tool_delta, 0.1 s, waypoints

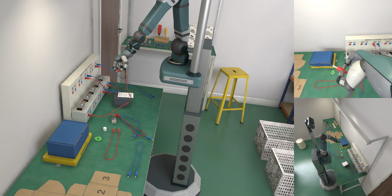R -110 619 1456, 1 75 -66, -83 37 41, 0, tips 18 36 106, 18 57 108, 6 45 63. Base. Camera 1824, 4 47 88, 100 -8 0

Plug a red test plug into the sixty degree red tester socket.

R502513457496504514499t504526482i506476480m500499501 B500500500
